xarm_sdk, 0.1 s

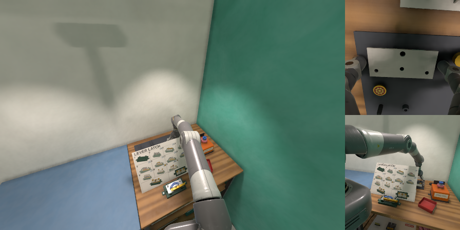R 800 -20 31, -6 -2 -100, -28 96 -1, 130, tips 0 -78 176, 30 125 157, 0 75 178, -30 124 158. Base. Camera 28 143 905, 82 -13 -56, -15 -99 0
arm.set_servo_cartesian([800.1, -20.4, 31.1, -179.7, -3.9, -163.9])
arm.set_gripper_position(723)
arm.move_thumb(0.0, -77.8, 176.3)
arm.move_index(30.3, 124.5, 156.8)
arm.move_middle(0.0, 75.1, 178.3)
arm.move_ring(-30.3, 123.5, 158.1)
base.move(0.0, 0.0, 0.0)

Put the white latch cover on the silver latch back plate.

arm.set_servo_cartesian([800.2, -20.4, 30.2, -179.7, -3.8, -163.9])
arm.move_thumb(0.0, -77.7, 176.3)
arm.move_index(30.3, 124.4, 156.6)
arm.move_middle(0.0, 75.4, 178.4)
arm.move_ring(-30.3, 125.0, 156.7)
